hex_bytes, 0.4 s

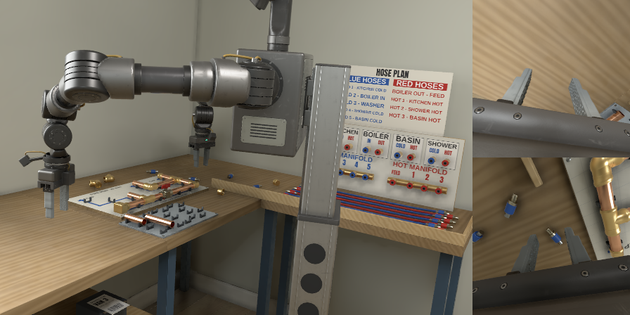R -118 467 2055, 0 100 1, -70 0 -71, 42. L -459 450 1294, 0 100 0, 19 0 98, 60. Base. Camera 542, 1 20 98, 100 -7 0

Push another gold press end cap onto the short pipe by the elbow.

AB74468067FF7F79549DB80080080080080080073F800800800
